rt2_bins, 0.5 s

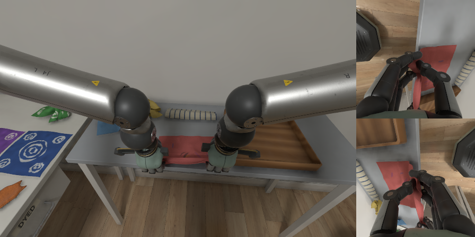R 485 -83 72, 32 3 -95, -95 1 -32, 0, tips 0 -4 144, 23 -4 143, 0 10 151, -23 -1 144. L 471 111 60, 32 -3 -95, 95 1 32, 0, tips 0 9 145, 23 4 144, 0 -8 149, -23 6 144. Base. Camera 139 7 551, 75 7 -65, 9 -100 0

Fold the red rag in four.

0 173 128 135 122 175 127 255 128 128 128 128 128 128 128 128 128 128 128 128 167 127 135 133 176 127 255 128 128 128 128 128 128 128 128 128 128 128 128 128 128 128
